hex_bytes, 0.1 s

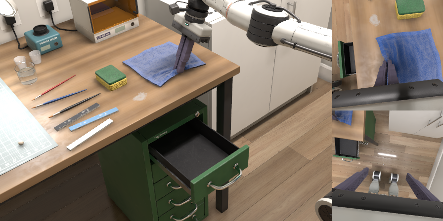R 406 460 1142, 0 100 0, 79 0 61, 128. L -9 701 1098, -33 93 -14, -60 -9 80, 4. Camera 1478, -4 62 78, 100 7 0

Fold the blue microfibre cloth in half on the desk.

8008008008008008000007FC78B7E77D57E580CFFF
